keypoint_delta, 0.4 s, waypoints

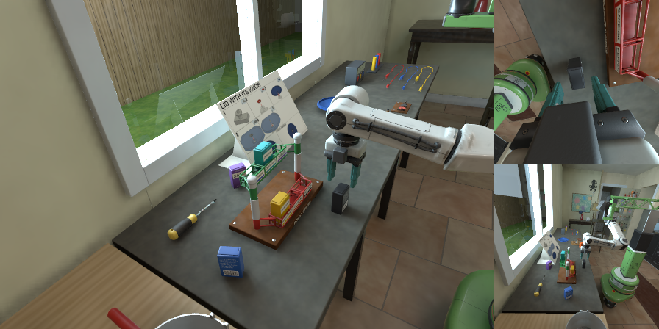R 222 508 668, 0 100 0, -80 0 61, 55. Base. Camera 622, -5 54 84, 100 10 0

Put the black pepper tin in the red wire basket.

R499524500500500499500500500 B500500500
